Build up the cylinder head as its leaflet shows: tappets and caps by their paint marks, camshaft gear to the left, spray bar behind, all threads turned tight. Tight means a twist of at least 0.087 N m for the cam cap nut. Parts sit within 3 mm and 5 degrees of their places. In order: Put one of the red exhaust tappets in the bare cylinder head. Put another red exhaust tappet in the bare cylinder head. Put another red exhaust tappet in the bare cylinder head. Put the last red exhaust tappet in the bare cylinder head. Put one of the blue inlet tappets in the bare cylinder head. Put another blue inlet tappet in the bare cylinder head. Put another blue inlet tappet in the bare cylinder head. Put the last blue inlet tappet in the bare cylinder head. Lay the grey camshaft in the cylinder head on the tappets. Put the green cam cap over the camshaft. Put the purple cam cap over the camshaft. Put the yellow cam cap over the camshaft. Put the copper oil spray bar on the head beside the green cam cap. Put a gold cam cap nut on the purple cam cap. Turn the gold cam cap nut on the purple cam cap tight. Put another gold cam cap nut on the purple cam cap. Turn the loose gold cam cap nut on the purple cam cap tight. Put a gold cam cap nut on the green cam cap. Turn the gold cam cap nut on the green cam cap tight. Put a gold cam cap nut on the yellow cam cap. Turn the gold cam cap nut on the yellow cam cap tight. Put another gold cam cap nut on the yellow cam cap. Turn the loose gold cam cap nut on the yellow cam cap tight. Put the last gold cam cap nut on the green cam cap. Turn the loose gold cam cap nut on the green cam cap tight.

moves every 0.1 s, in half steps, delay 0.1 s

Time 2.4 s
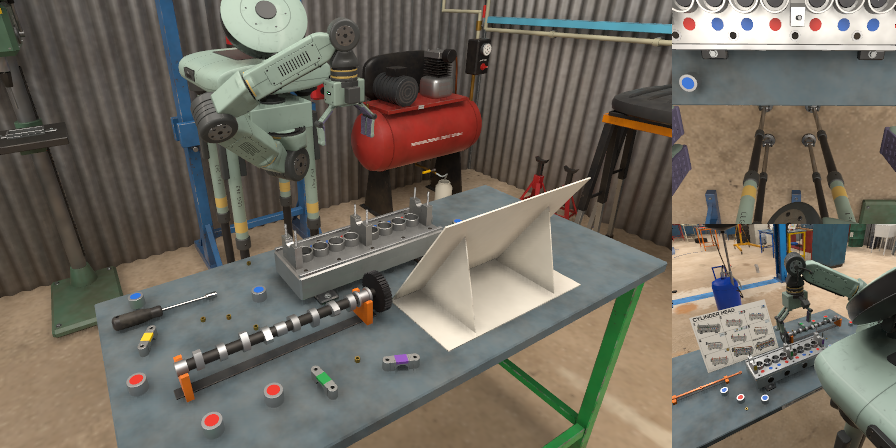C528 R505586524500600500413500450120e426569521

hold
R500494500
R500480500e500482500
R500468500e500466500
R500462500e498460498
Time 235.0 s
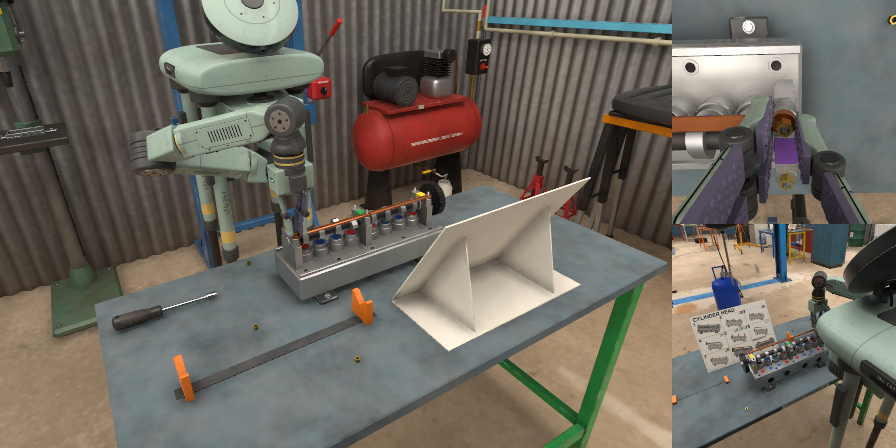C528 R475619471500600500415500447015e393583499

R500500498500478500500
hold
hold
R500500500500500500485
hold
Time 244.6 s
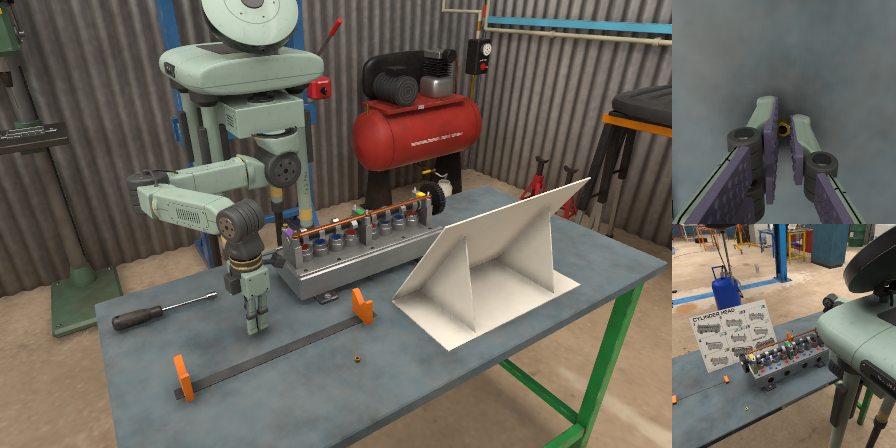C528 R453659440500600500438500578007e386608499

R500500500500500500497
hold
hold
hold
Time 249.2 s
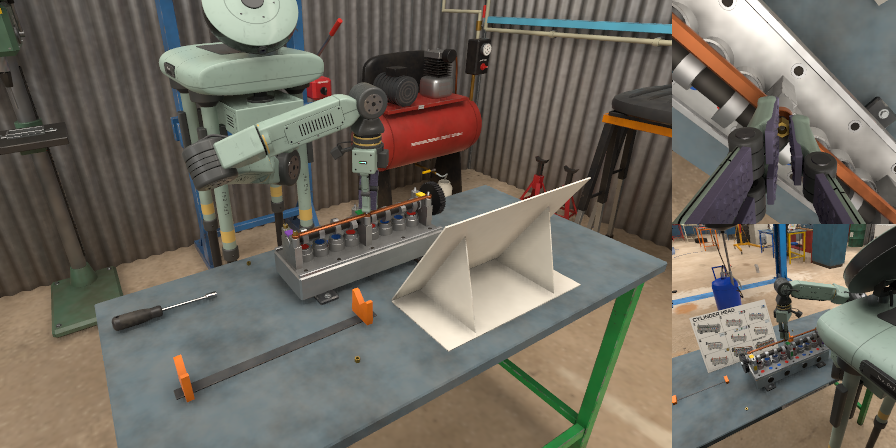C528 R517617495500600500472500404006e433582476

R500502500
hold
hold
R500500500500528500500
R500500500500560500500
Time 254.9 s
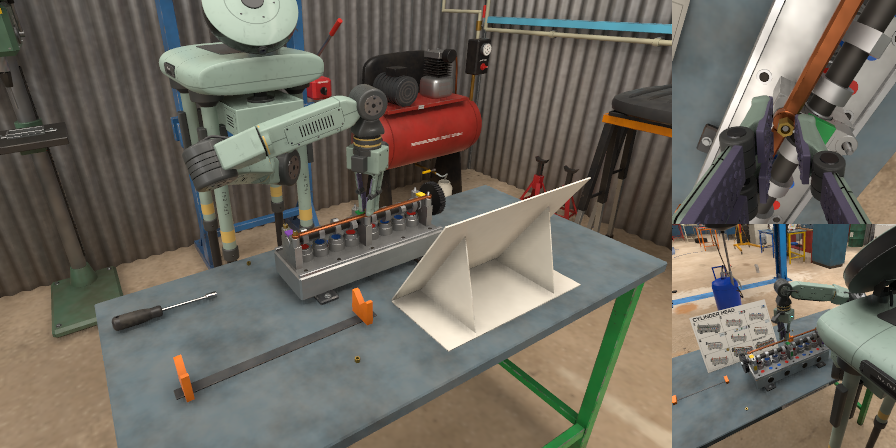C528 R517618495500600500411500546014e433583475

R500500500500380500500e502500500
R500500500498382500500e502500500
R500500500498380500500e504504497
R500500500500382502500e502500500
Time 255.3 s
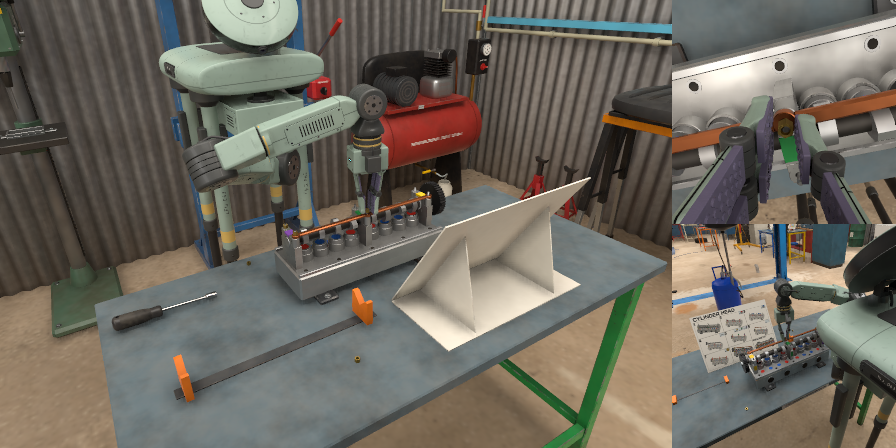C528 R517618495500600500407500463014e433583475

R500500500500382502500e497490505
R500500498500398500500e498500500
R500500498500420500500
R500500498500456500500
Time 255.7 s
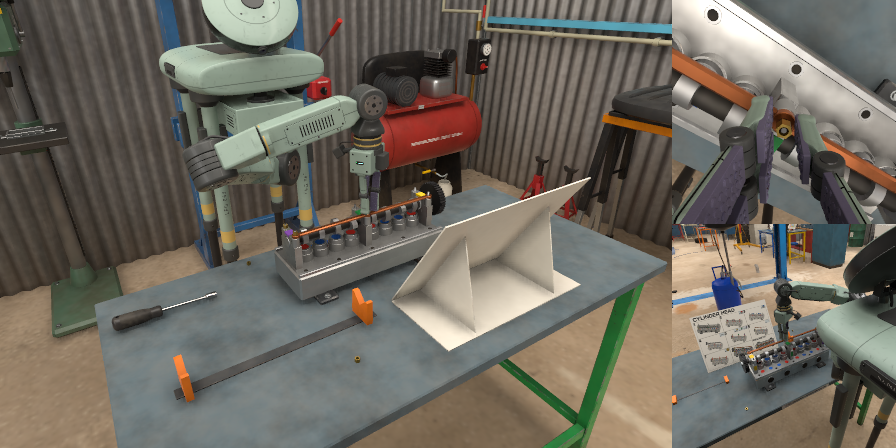C528 R517618495500600500460500408014e433583475

hold
hold
hold
R500502500500500500492
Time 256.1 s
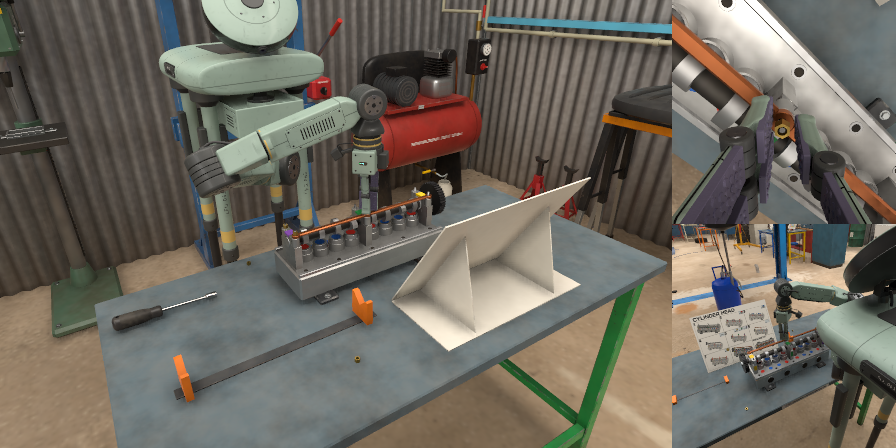C528 R517618495500600500472500404014e434586474

hold
hold
hold
hold
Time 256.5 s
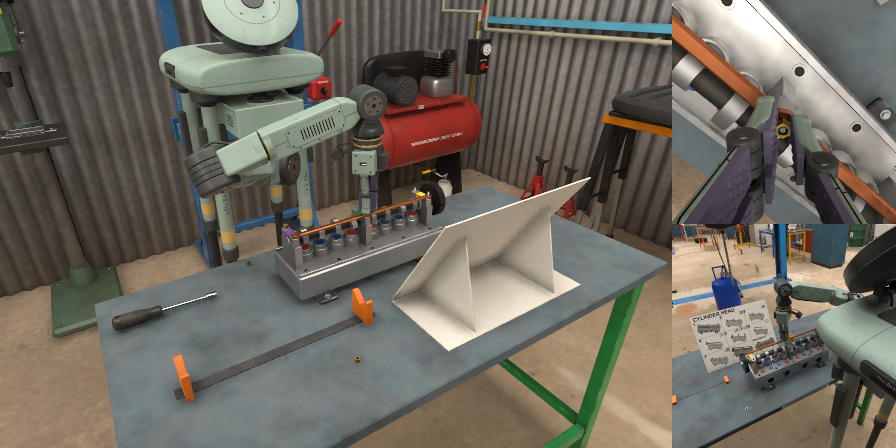C528 R517618495500600500472500404008e434586474

hold
R502498500500504500500
R500498500500528500500
R500498500500558500500
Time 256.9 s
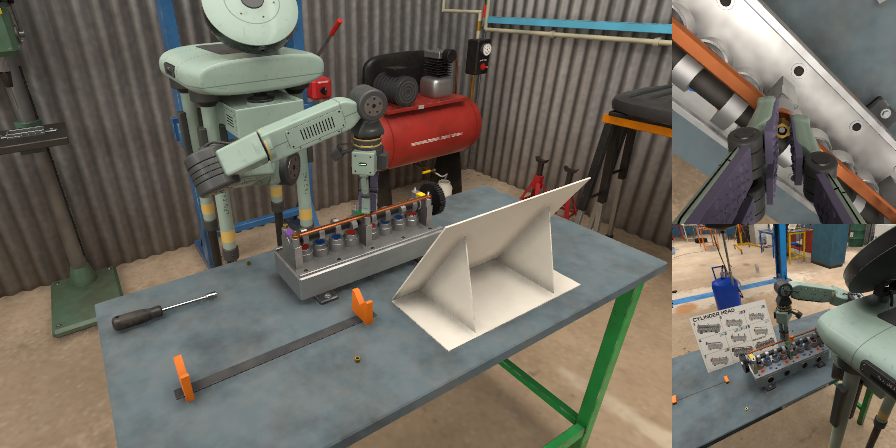C528 R517618495500600500469500405007e434586474

R500498500500588500500e477446529
R500500502500610498500
R500500502500616498500e486462523
R500500502500620500500e495488507
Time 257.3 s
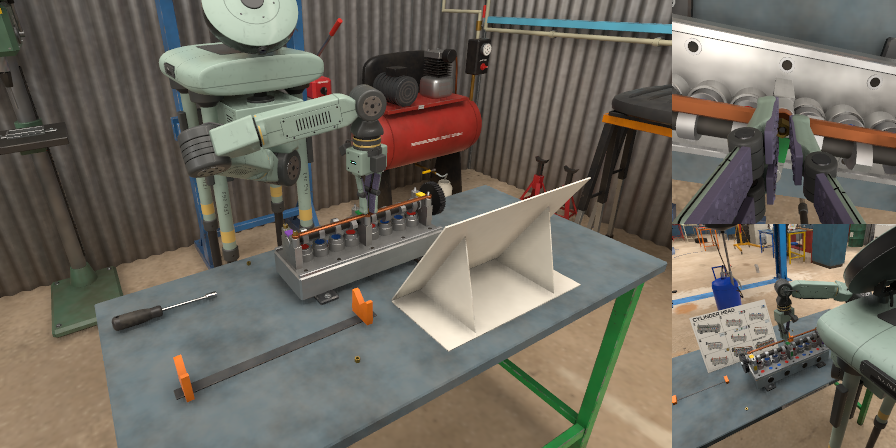C528 R516618495500600500418500443007e430576479

R500500502500620500500e499492504
R500500502500620500500e499494504
R500500502500620498500e502502500
R500500502500622500500e502504498
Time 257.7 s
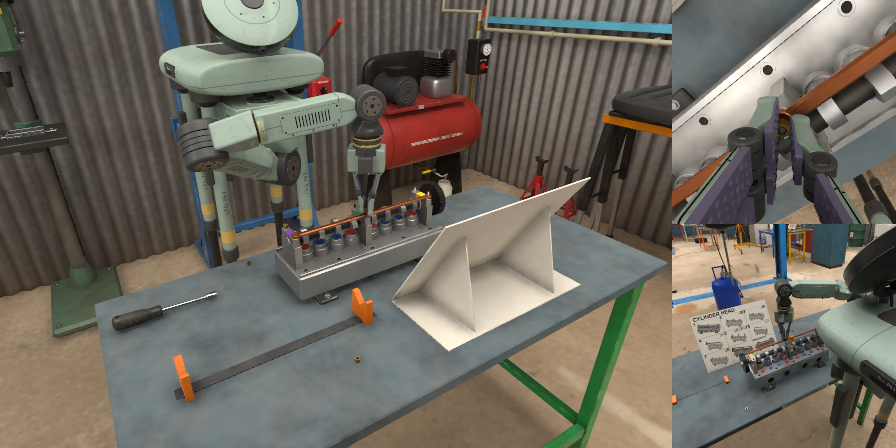C528 R516618496500600500403500525007e429574481

R502500502500620500500e504502497
R502500502500622500500e500498500
R502500500500620498500e498500500
R502500500500620498500e502506498
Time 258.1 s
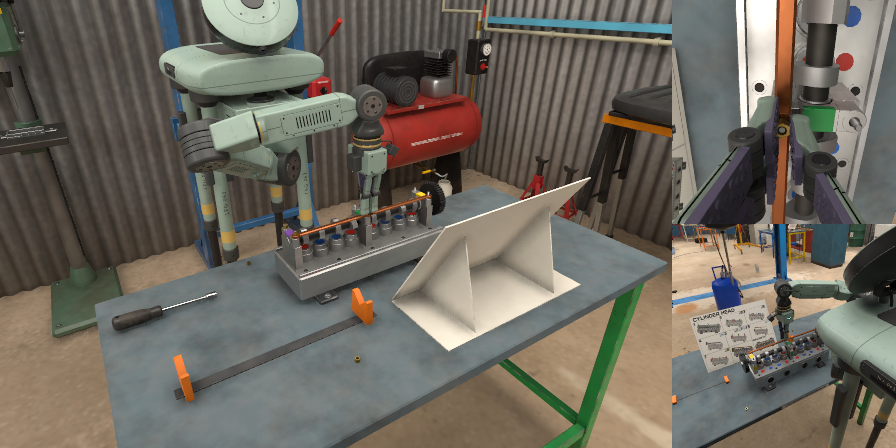C528 R517618496500600500456500590007e430574480

R502500500500620498500e502504498
R502500500500618500500e502500500
R502500500500618500500e500496502
R502500500500620500500e502500500
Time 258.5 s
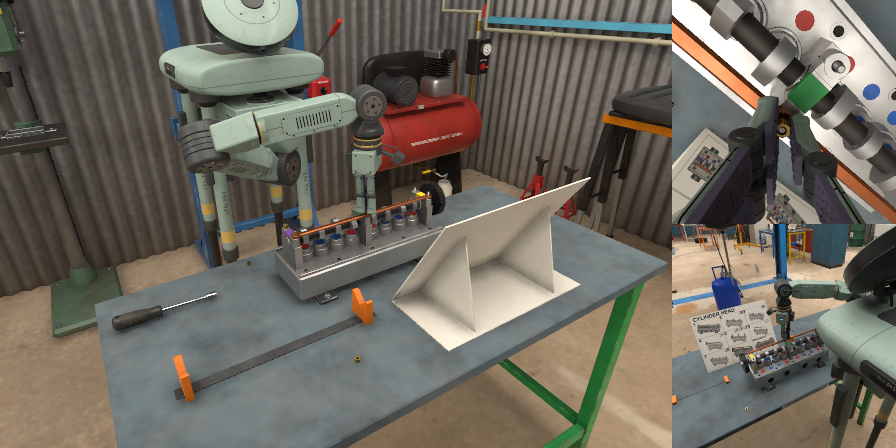C528 R517618496500600500539500592007e430574480

R502500500500620500500e501506496
R500500500498620500500e500502498
R500500500498620500500e500500500
R500500500500620500500e500500500
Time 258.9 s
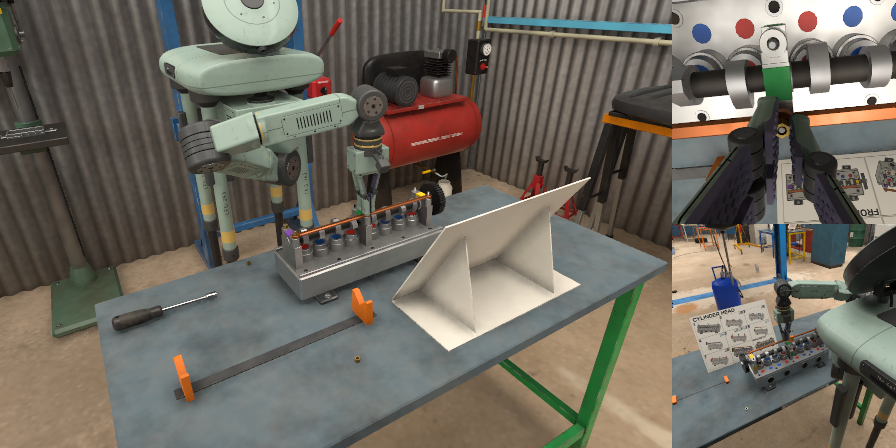C528 R517619496500600500595500530007e430574480

R500500498500618498500e500504498
R500500500500614500500e499492504
R500500500500600500500e500498500
R500500500500578500500e498496502
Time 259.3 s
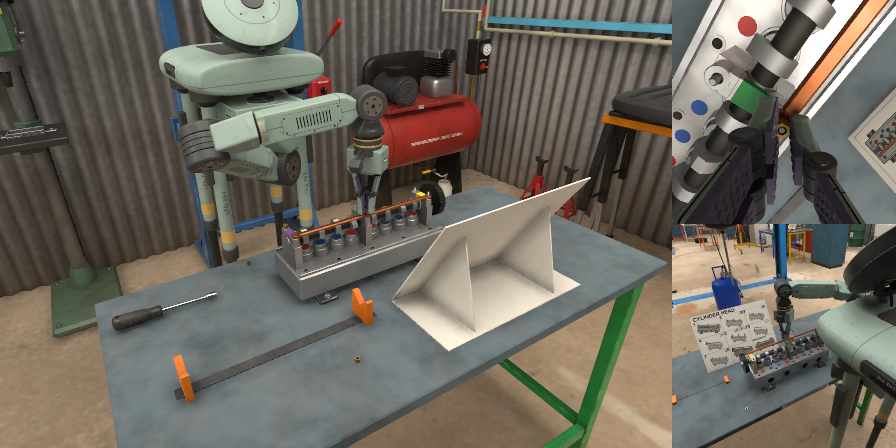C528 R517619495500600500586500449007e430574480

R500500500500544500500
hold
hold
hold
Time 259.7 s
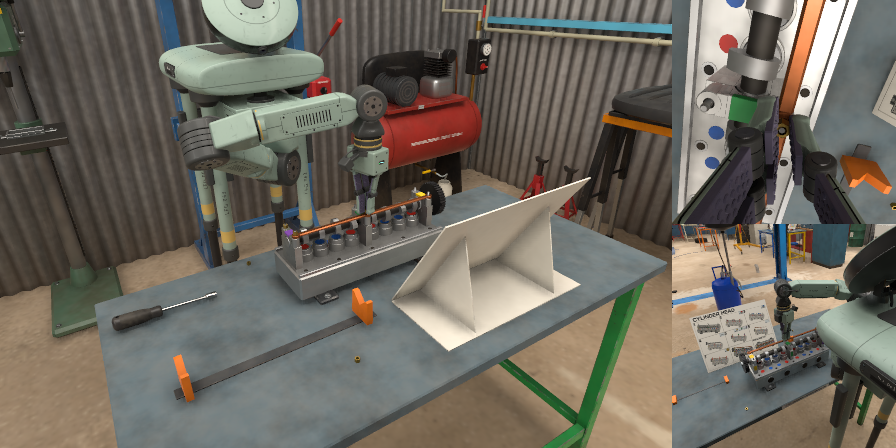C528 R517619495500600500569500428007e429573481

R500500500500500500508
hold
hold
hold
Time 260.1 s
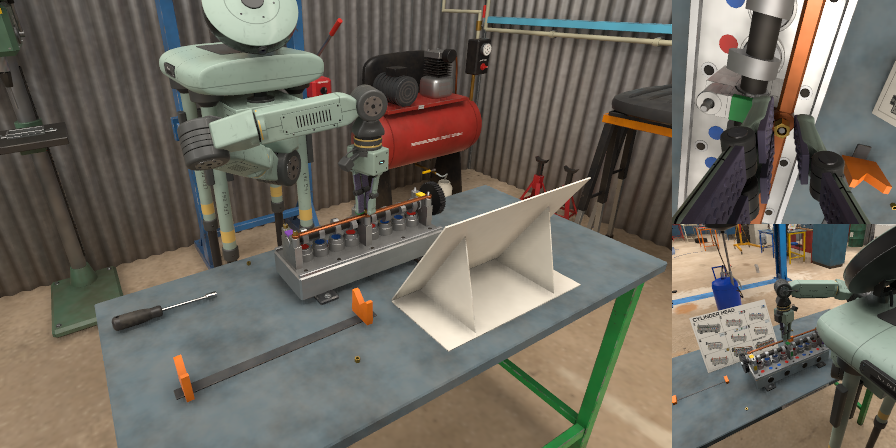C528 R517619495500600500569500428015e429573481

R500498500500484500500
R498498502500456500500
R498498502500426500500
R500500500500402500500e520558468
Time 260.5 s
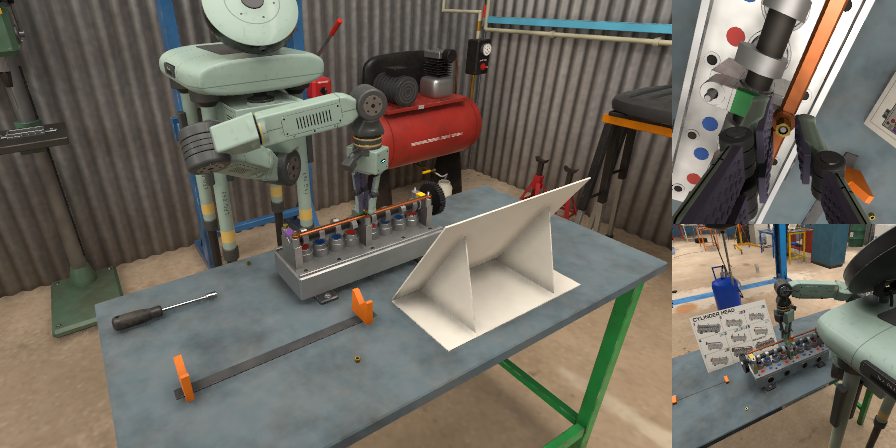C528 R517618496500600500582500443015e430575480

R500500500500388500500e516544477
R500502500500384500500e508520490
R500500500500380502500e504504497
R500500500500380502500e502498500
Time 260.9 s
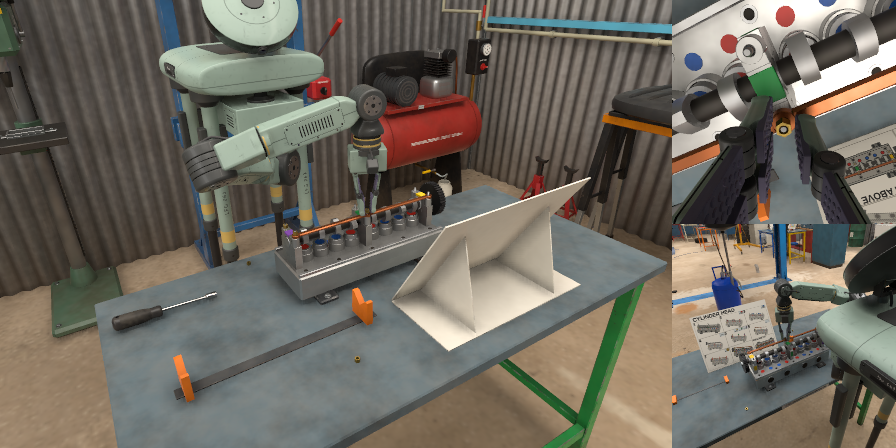C528 R517618496500600500598500519015e432583475

R500500500500378500500e497490505
R500500500500380500500e496496503
R500500500500382500500e502506498
R500500500500380500500e500502500
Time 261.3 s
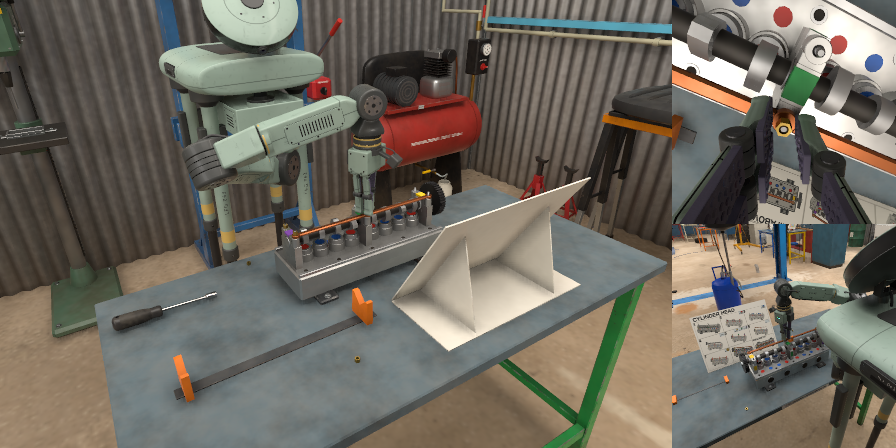C528 R517618495500600500549500587015e432582476

R500500500500380500500e498498500
R498500500500380500500e502504498
R500500500500378500500e502504498
R500500500500380500500e499494504
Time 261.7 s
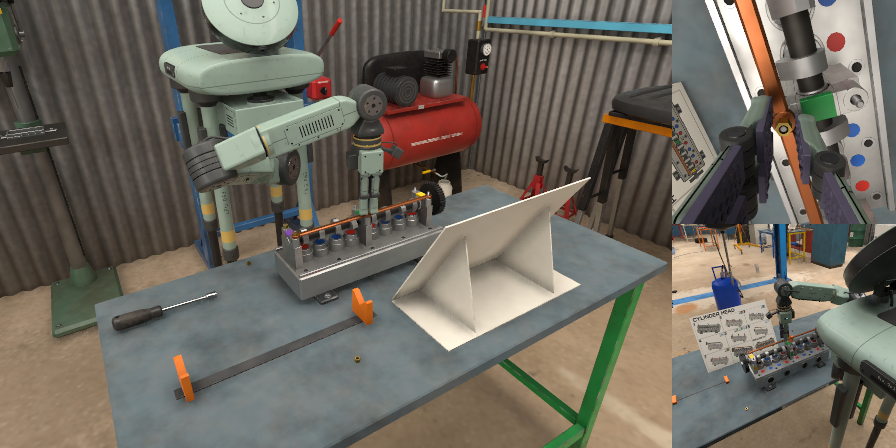C528 R517618496500600500466500594015e433583475

R500500500500380500500e499492504
R500500500500380500500e504502499
R500500500500380500500e502504498
R500500500500380500500e498500500
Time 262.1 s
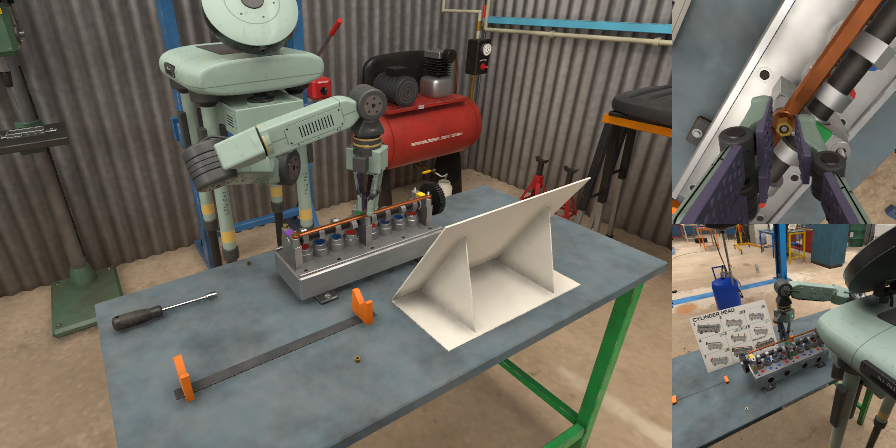C528 R517618496500600500406500535015e433583475

R500498500500382500500e502502500
R500500500500382500500e502500500
R500500500500380500500e500494502
R500500500498380500500e499490504
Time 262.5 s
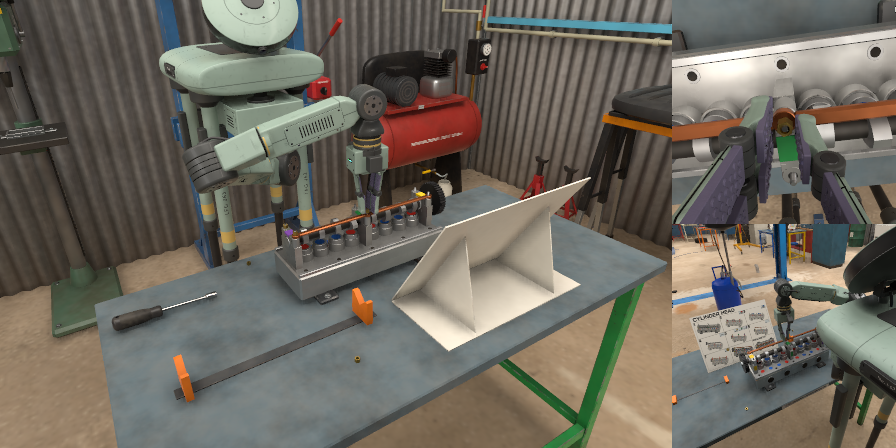C528 R517618495500600500412500452015e433583475

R500500500498392500500e504506497
R500500498500408500500e507518493
R500500498500440500500e503510495
R500500498500470500500
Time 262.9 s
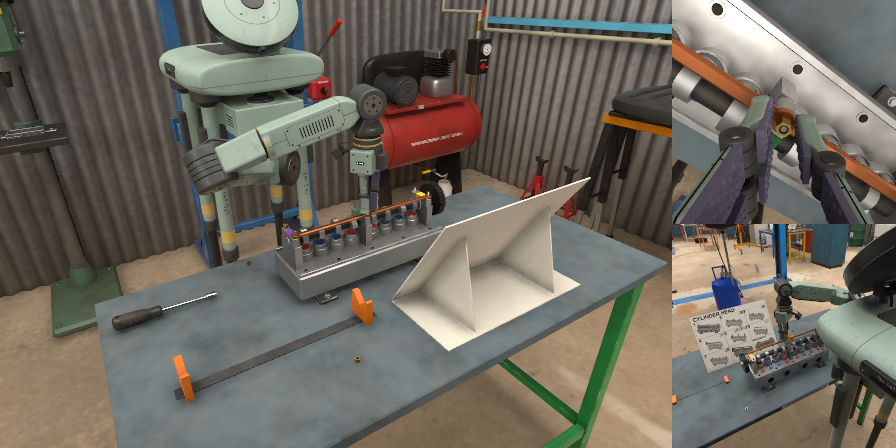C528 R517618495500600500465500406015e433584475

hold
hold
R500500500500500500492
R500500500
hold
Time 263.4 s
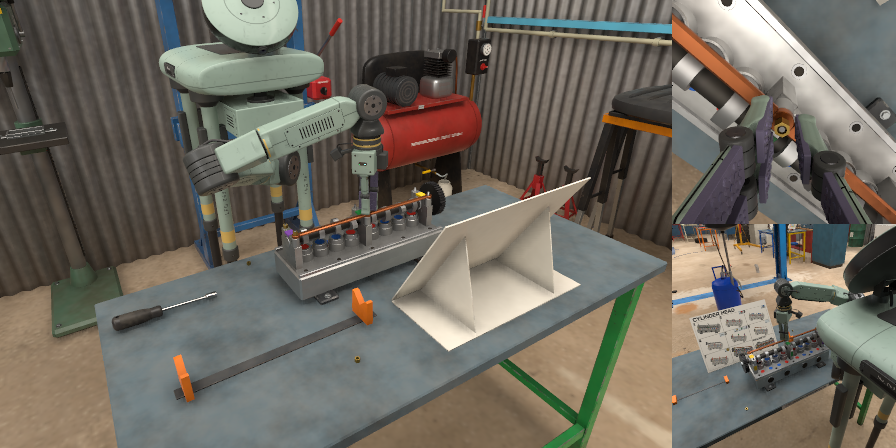C528 R517618495500600500472500404015e433585475

hold
hold
hold
R500500500500504500497
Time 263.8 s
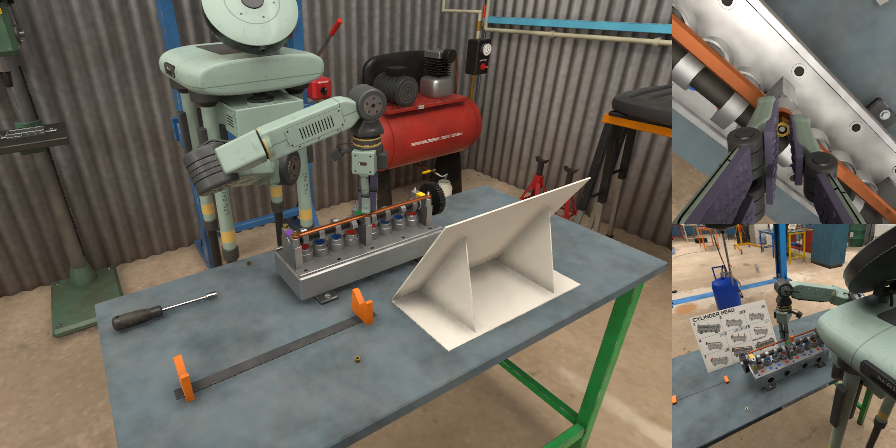C528 R517618495500600500472500404007e433585475

R500502500500528500500
R500502500500558500500e487464519
R500502500500588500500
R500502500500610500500
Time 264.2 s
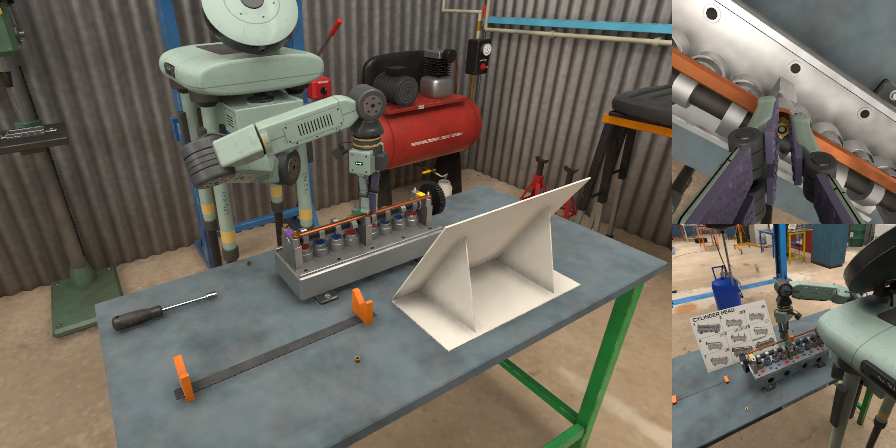C528 R516618495500600500447500415007e432581476

R500502500500618500500e488466521
R500502500500618500500e499492504
R500502500500620500500e503508495
R502502502500622500500e500502498
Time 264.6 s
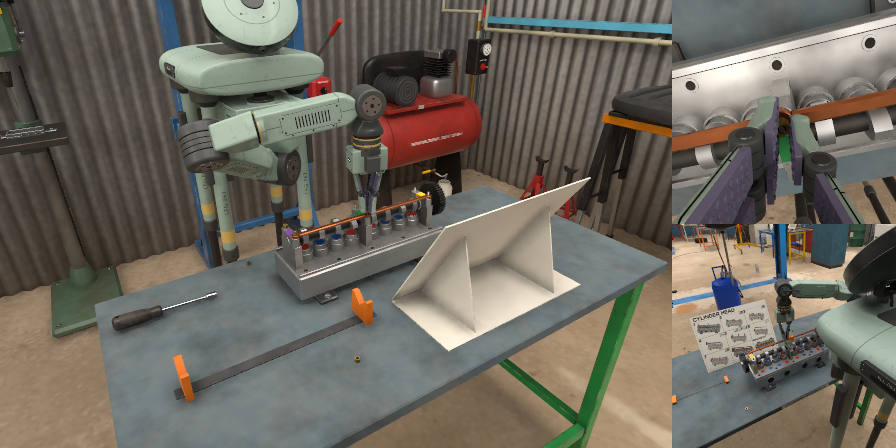C528 R516618495500600500401500483006e429574480

R502502502500618500500e500500500
R502502500500618498500e500502500
R502502500500620498500e502504498
R502502500500620500500e503506495
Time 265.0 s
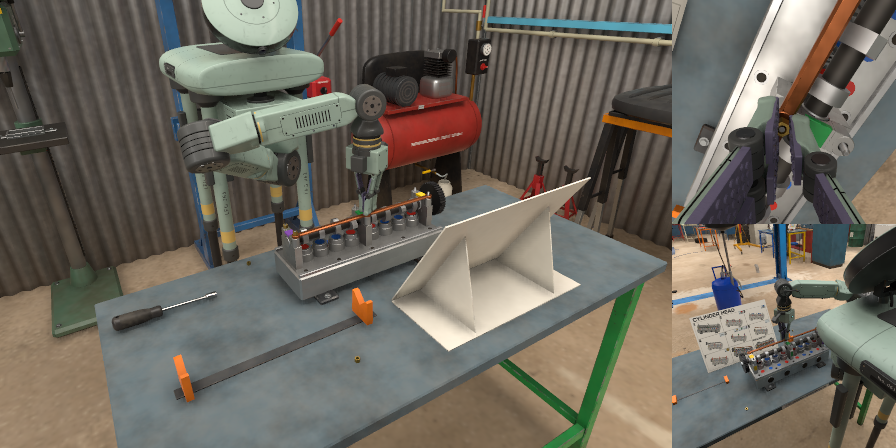C528 R516618496500600500423500563006e429574480

R502502500500620500500e502498500
R502502500500620500500e500498502
R502502500498618500500e500500500
R502502500498620500500e504504497
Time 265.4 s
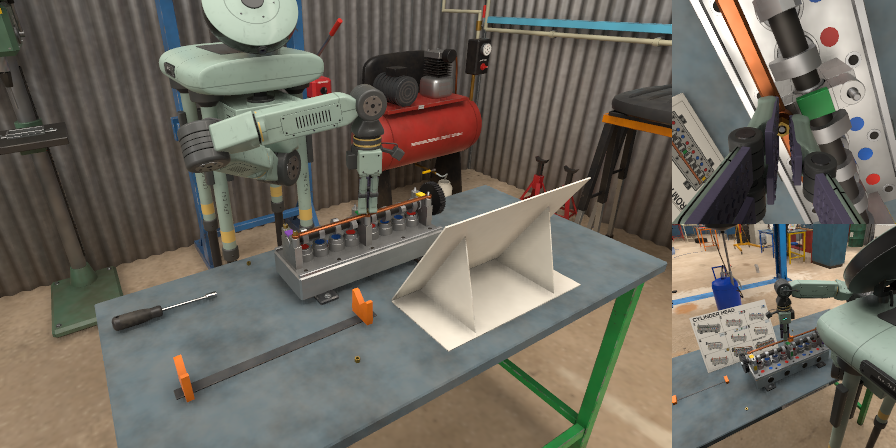C528 R517618496500600501498499600006e430574480

R502502500498618500500e500498500
R502502500500618498500e500500500
R502502498500620498500e500506498
R502502498500618500500e502504498
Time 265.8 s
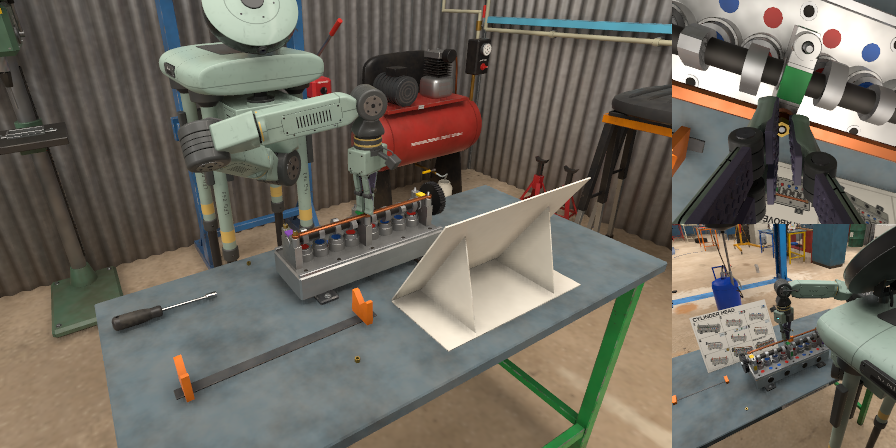C528 R517618496500600500575500567006e430574480

R502502498500618500500e504504497
R502502498500618500500e500498500
R500502498498618500500e500500500
R500502498498616500500e500500500
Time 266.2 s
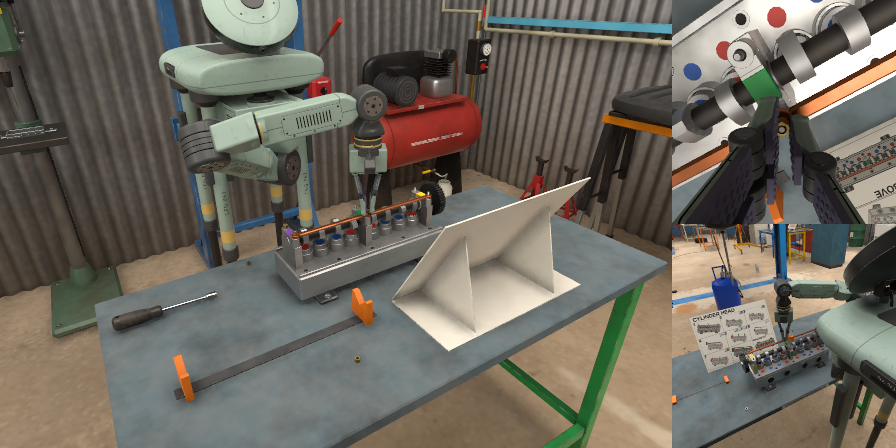C528 R517618495500600500599500488006e430574480

R500502498500602500500e498500500
R500502500500578500500
R500502500500546500500
hold
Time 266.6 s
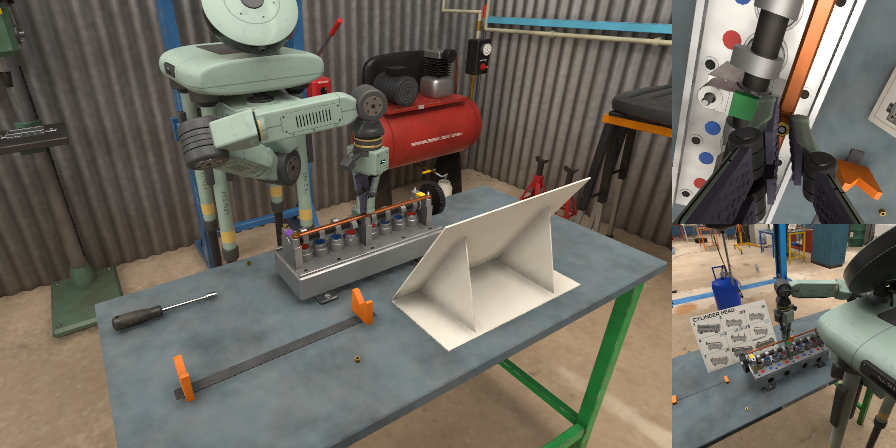C528 R517618495500600500571500430006e429573481

hold
hold
R500502500500498500508
hold
hold
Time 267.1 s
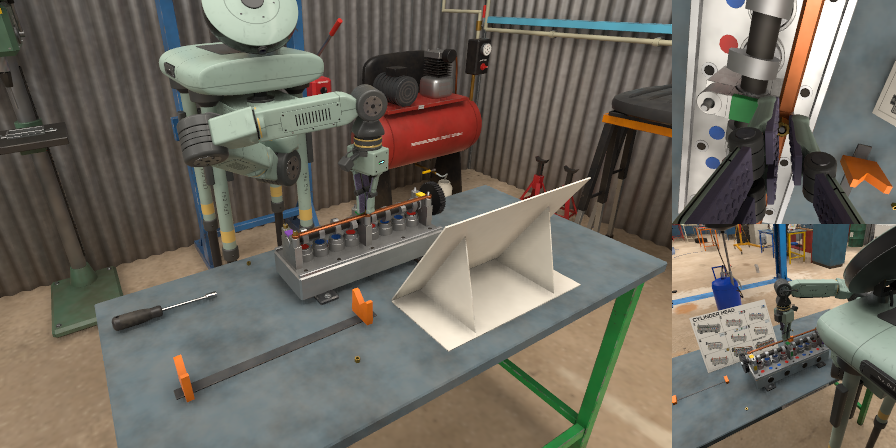C528 R517618495500600500569500427007e429571482

hold
R500500500500484500500
R500500502500458500500e507530482
R500502502500426500500
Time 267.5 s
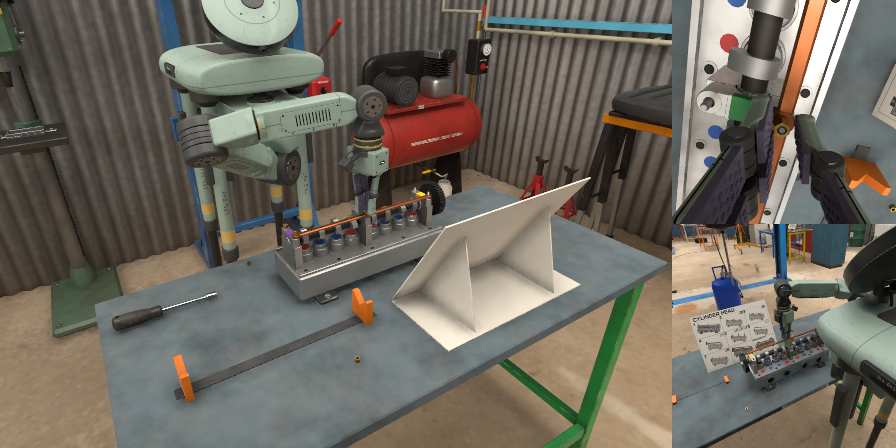C528 R517619495500600500572500430014e429572481

R500502500500402500500
R500500500500386500500e516546475
R500500500500382500500e511530484
R500500500500380500500e505508495
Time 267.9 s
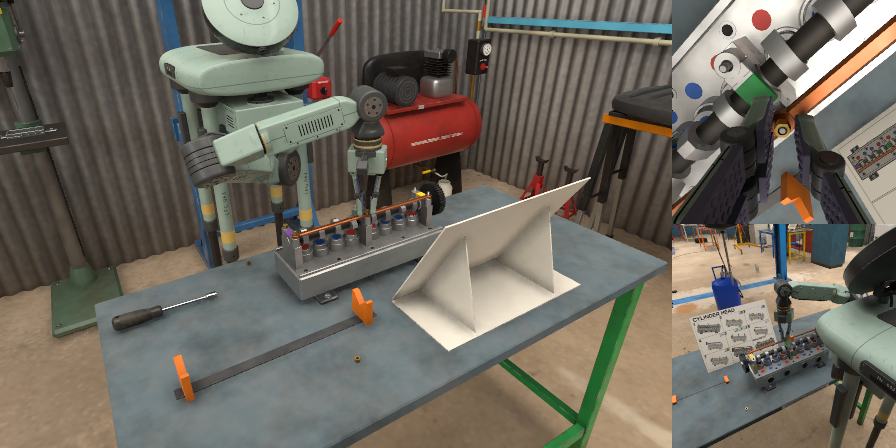C528 R517619495500600500599500488014e432582476

R498500500500382500500e498496502
R498500500498382500500e500500500
R500500500500382500500e502502500
R500500500500382500500e500496502
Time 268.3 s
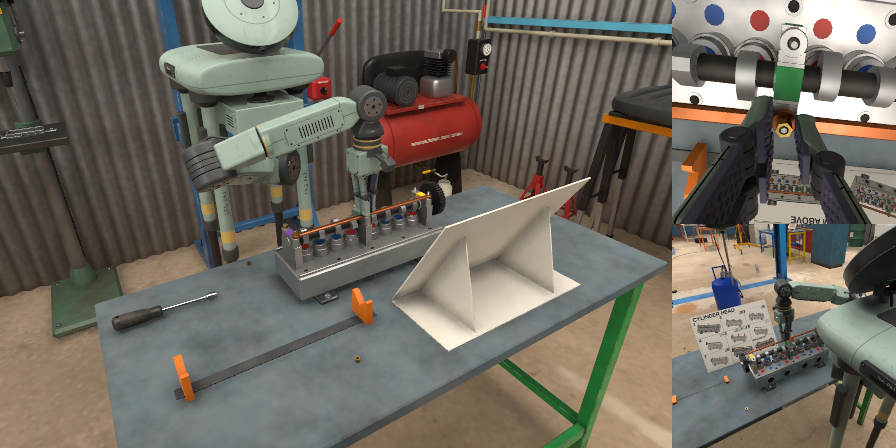C528 R517619495500600500574500568014e433583475

R500500500500382500500e497492505
R500500500500380500500e502500500
R500500500500380500500e504506497
R500500500500382500500e500500500
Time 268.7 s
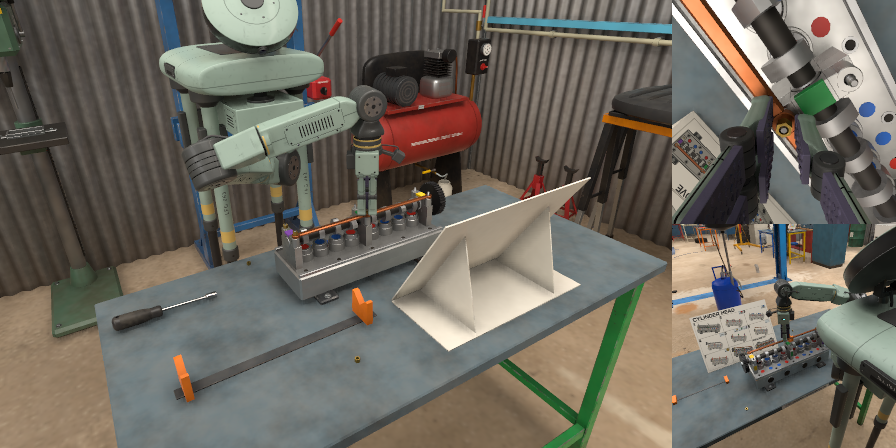C528 R517619495500600500497500600014e432583475

R500500500500378500500e500500500
R500500500500380500500e504506497
R500500500500380500500e502500500
R500500500498380500500e497490505
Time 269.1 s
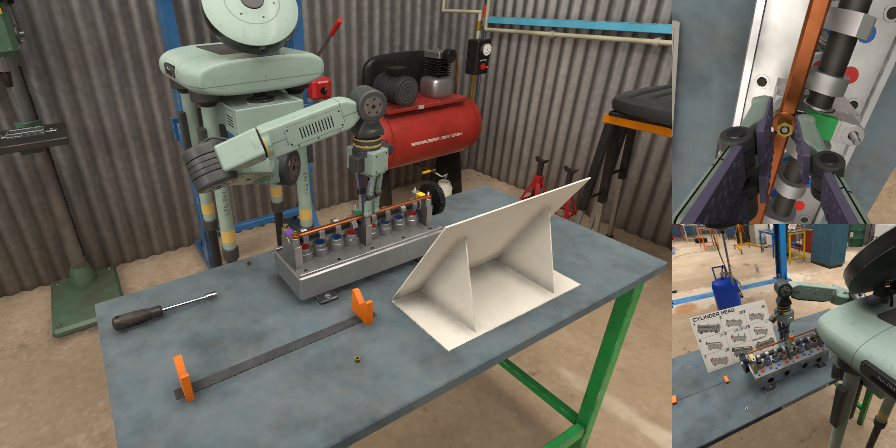C528 R517619495500600500423500563014e433584475

R500500500498382500500e496494503
R500500500500380500500e502502500
R500500500500380502500e500500500
R500500500500380502500e500498500
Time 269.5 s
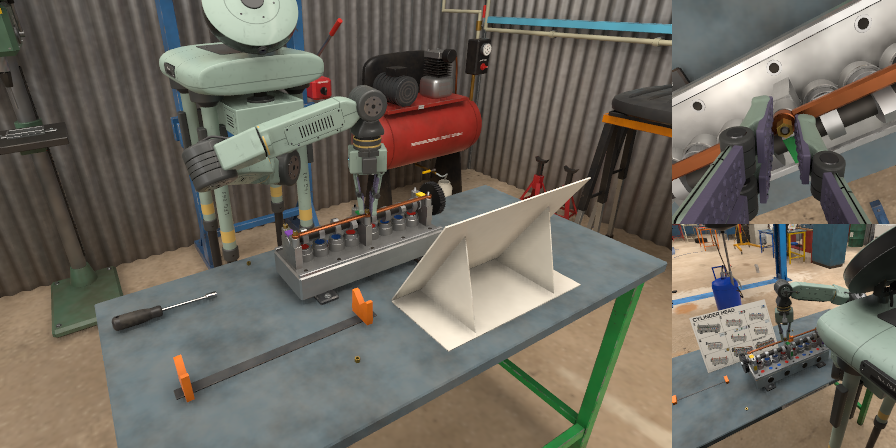C528 R517619495500600500401500484014e433583475

R500500500500382500500e502506498
R500500498500390500500e498500500
R500500498500408500500e502506498
R500500498500438500500
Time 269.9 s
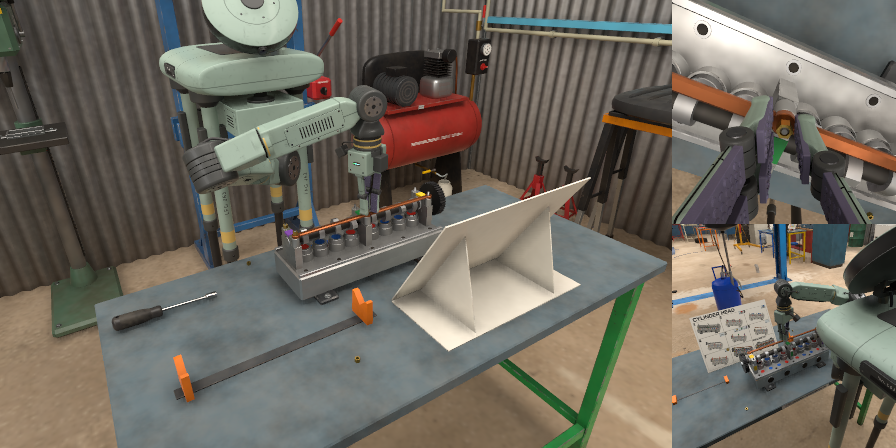C528 R517619495500600500446500416014e433584475

R500502500500472500500
hold
hold
hold
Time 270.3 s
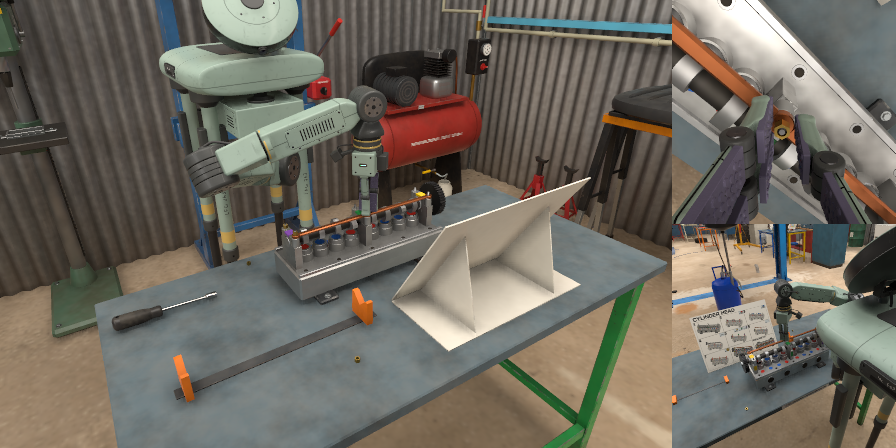C528 R517619495500600500472500404014e433585474

R500500500500500500492
hold
hold
hold
